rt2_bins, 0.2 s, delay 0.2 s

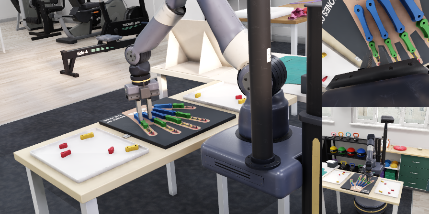R 482 122 851, 0 0 -100, -37 -93 0, 22. Base. Camera -728 968 1375, 75 -57 -32, -63 -77 -10

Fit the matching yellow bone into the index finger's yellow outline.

0 119 90 129 128 128 99 198 128 128 128
